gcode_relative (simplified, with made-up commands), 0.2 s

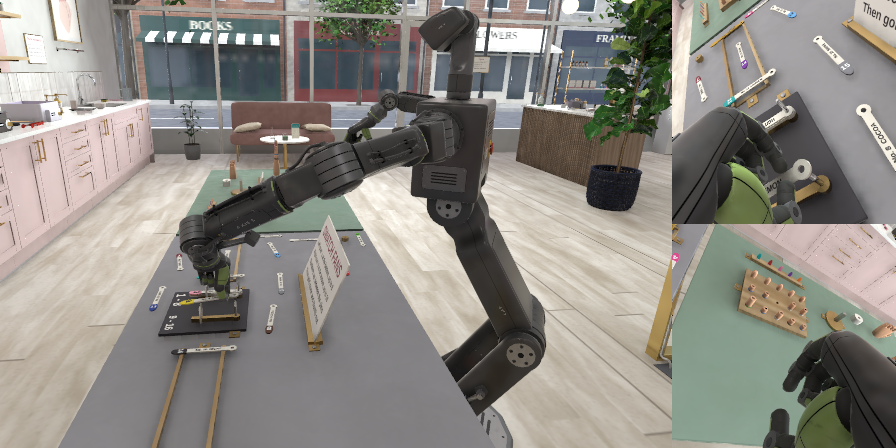R 431 -367 268, 1 0 -100, 98 20 1, 8, tips 18 30 107, 18 63 108, 6 43 74, -10 41 66, -21 39 60. L 424 495 63, -9 -6 -99, -52 86 0, 1, tips 17 -34 107, 18 -57 108, 6 -44 67, -10 -41 59, -22 -41 54. Base. Camera -158 1262 561, 36 -88 -32, -92 -39 2

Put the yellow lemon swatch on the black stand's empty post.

T1 G91 G1 X0.0 Y0.0 Z0.0 A0.0 B0.0 C0.0 S8.0
T2 G91 G1 X-0.6 Y0.3 Z-8.6 A0.2 B-0.3 C0.4 S0.0
